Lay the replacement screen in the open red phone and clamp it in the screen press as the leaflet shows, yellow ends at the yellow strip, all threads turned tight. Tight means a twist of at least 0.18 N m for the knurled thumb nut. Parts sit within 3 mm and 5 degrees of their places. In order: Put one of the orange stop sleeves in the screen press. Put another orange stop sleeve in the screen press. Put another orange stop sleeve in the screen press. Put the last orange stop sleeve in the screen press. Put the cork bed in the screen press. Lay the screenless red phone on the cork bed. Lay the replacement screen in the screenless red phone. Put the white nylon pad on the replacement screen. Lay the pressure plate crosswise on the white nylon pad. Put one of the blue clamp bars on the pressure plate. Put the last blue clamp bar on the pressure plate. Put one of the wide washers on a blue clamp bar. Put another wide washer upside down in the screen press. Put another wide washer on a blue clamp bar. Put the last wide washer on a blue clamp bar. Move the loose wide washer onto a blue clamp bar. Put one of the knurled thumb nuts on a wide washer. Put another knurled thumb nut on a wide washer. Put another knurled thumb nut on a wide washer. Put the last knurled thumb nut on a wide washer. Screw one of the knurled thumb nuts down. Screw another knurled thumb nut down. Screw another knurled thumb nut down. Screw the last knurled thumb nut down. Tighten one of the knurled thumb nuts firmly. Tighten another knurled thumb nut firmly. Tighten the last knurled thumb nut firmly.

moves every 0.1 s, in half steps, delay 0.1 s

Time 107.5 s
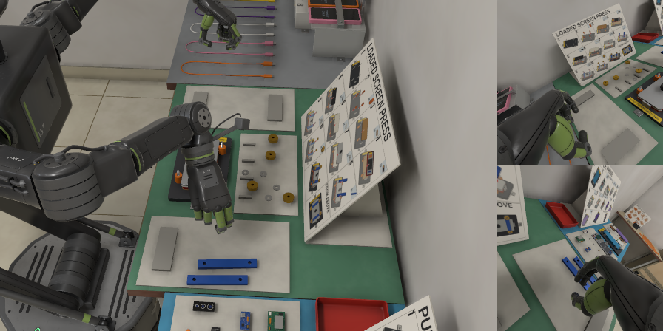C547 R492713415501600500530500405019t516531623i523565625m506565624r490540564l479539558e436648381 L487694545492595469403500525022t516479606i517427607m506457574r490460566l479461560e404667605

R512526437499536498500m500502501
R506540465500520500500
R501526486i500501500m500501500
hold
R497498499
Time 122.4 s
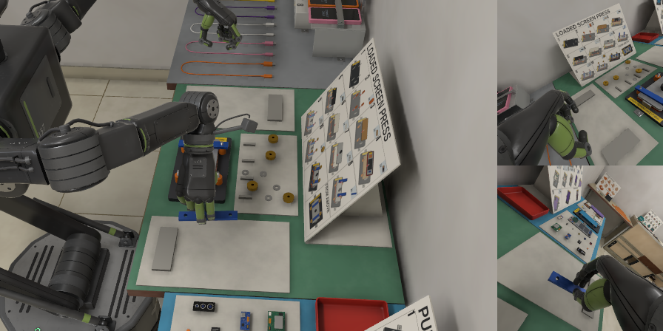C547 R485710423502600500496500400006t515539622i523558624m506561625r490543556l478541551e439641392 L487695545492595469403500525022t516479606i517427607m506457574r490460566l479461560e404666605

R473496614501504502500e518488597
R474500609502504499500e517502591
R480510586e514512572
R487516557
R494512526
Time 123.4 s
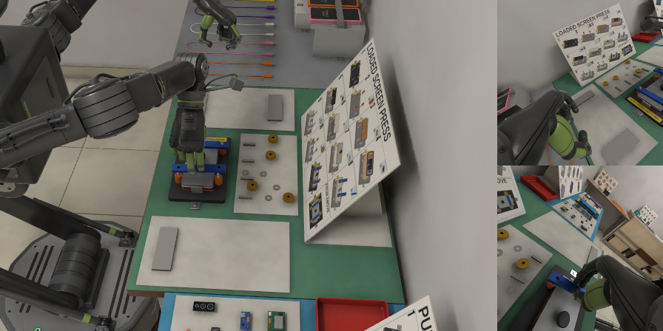C547 R477713457502600501494501400006t515539622i523558624m506561625r490543556l478541551e445641419 L487694545492595469403500525022t516479606i517427607m506457574r490460566l479461560e404666605

R496500500501508502500
R496502500501508502500
R496502500501508502500
R496502497
R496502497500502500500
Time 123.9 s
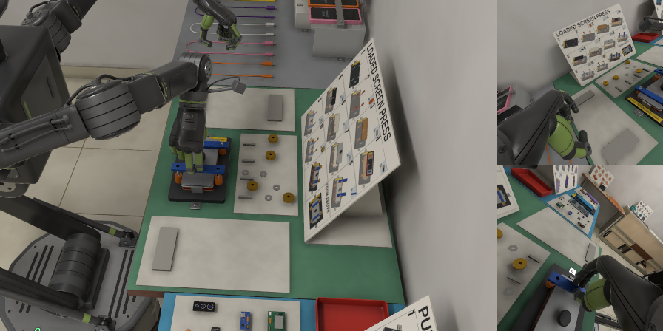C547 R477714458500600501488501401006t515539622i523558624m506561625r490543556l478541551e445642420 L487694545492595469403500525022t516479606i517427607m506457574r490460566l479461560e404666605

R497502499
R497502499
R499504498
R499504498
R499504498
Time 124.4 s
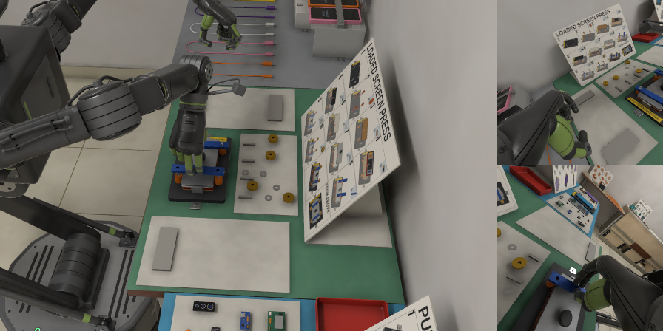C547 R477715458500600501487501401006t515539622i523558624m506561625r490543556l478541551e446643420 L487694545492595469403500525022t516479606i517427607m506457574r490460566l479461560e404666605

R498506496
R496508497
R496508497
R499508498
R499508498
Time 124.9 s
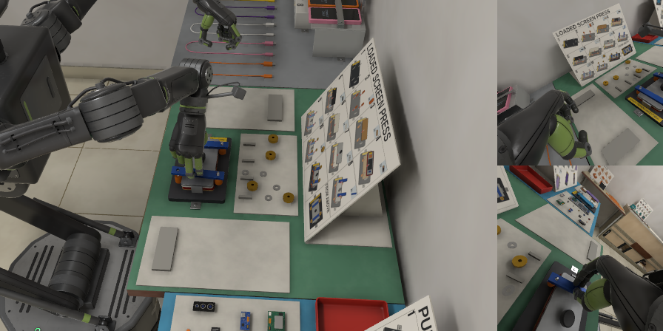C547 R477718458500600501487501401004t515540622i523556623m506562625r490543556l478541551e446645420 L487694545492595469403500525022t516479606i517427607m506457574r490460566l479461560e404666605

hold
hold
hold
Rt501506498i500501500m500495497l500500501 Lt501495500i501505500
Rt500498500i500505501m500499498r500500503l500500503
Rt500489502i501510502m500504500r500499504l501498507
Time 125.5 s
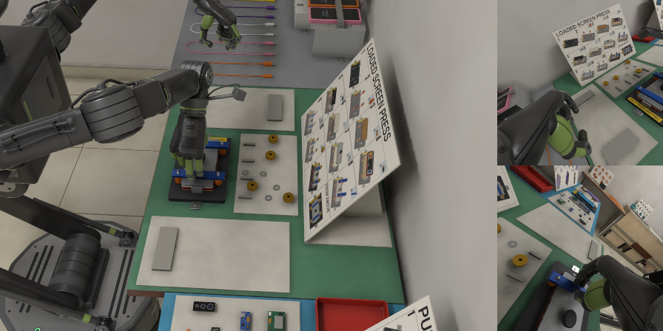C547 R477719458500600501487501401004t515540622i523557623m507562625r490543556l478541551e446645420 L487694545492595469403500525018t517477606i517429607m506457574r490460566l479461560e404666605

Rt500485502i501511502m500506501r500498508l500498504 Lt500500499i500501500l500500499
Rl500499502 Lt500499500i500501500l501500500
Rl500500502 Lt500501500i500502500
Rr500500502 Lt500499500i500501500
Li500502500r500500499l500500499
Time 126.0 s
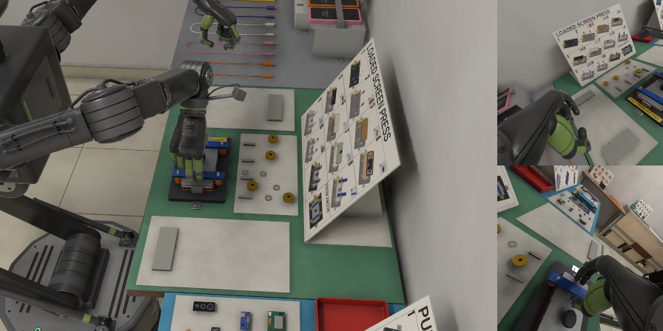C547 R477719458500600501487501401028t515525624i524568625m507568625r490541566l478540558e446645420 L487694545492595469403500525014t517474606i518433607m506457574r490460566l479461560e404666605

Rl501500501 Li499500500r500500499l500499500
Lr500500501
R497486499l500500501 L504502482502502499500i500499500m500500501r500500501
R497464499 L516510453505504497500
R499450489502494499500 L526518425510504497500l500501500
R499452473503482496500 L533526405512506496500
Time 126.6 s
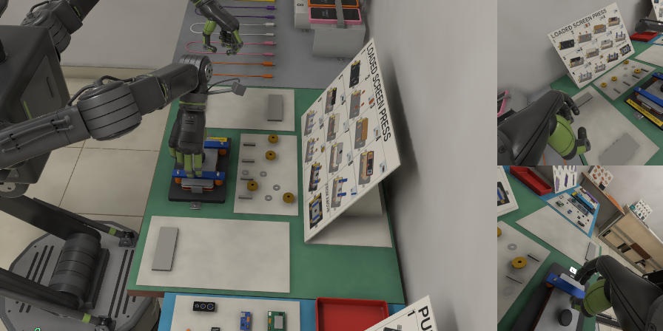C547 R477714458500600501488501401028t515525624i524568625m507568625r490541566l478540559e446643420 L490696538493596471404500526014t517473606i517432607m506457574r490460566l479460560e408665603

R499460455506466494500 L538528393512508496500e583472451
R499472439508452494500 L539528391512508496500e586474440
R499478430509446491500 L539526391512506493500e584480432
R498480428509444491500 L538528393512506493500e581484423
R498480428509442491500 L538528393511508494500e578486413
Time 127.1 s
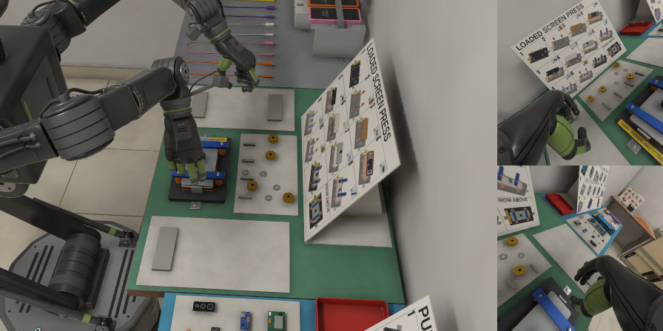C547 R477705441505599509533507406028t515525624i524568625m507568625r490541566l478540559e436634394 L502706507495599485406500534014t517473606i517432607m506457575r490460566l479461560e435657584

R498482428509442491500 L540528392511508494500
R500482428509442491500 L540530392512506493500
R499482426510442490500e416532382 L540530392512506493500
R497484427510442490500e406542389 L539532395513508495500
R499482430509442491500 L537536401511508494500
